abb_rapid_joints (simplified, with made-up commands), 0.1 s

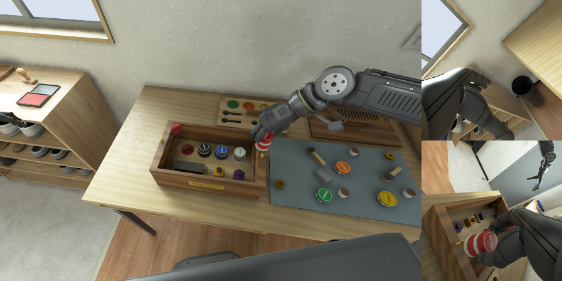R joints 82 75 -89 121 111 -55 -62, 413 -210 1076, 18 2 -98, -10 100 0, 33, tips 13 17 104, 20 63 105, 6 62 105, -8 35 47, -19 35 43. L joints 122 86 -129 93 99 -47 -13, 500 479 1091, 0 0 -100, -97 26 0, 81, tips 13 10 103, 18 -89 104, 3 -90 105, -11 -90 102, -24 -88 86. Torso joints 835. Base. Head -9 54. Camera 125 -11 1495, 57 -9 -81, -15 -99 0
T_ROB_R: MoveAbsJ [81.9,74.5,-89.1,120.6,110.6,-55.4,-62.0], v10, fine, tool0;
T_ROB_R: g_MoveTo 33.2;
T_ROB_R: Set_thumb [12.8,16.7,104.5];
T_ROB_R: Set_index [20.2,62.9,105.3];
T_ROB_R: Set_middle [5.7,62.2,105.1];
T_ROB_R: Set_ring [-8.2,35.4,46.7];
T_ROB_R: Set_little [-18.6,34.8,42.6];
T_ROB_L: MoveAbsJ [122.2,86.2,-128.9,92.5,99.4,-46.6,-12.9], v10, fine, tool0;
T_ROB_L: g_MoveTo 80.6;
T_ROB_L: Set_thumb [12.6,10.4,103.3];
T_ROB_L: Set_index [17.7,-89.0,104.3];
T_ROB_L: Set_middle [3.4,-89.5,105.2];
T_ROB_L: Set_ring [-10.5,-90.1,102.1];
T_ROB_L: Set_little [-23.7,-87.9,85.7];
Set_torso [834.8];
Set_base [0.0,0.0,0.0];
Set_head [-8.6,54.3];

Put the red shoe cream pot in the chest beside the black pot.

T_ROB_R: MoveAbsJ [81.9,58.6,-90.8,112.1,110.2,-55.3,-64.7], v800, fine, tool0;
T_ROB_R: g_MoveTo 18.3;
T_ROB_R: Set_thumb [13.6,34.8,100.3];
T_ROB_R: Set_index [19.0,52.6,103.3];
T_ROB_R: Set_middle [5.5,54.0,103.0];
T_ROB_R: Set_ring [-8.3,35.5,46.5];
T_ROB_R: Set_little [-18.2,34.8,43.0];
T_ROB_L: MoveAbsJ [122.2,86.2,-128.9,92.6,99.5,-46.7,-13.0], v10, fine, tool0;
Set_base [-0.2,-0.1,0.0];
Set_head [-8.5,54.3];
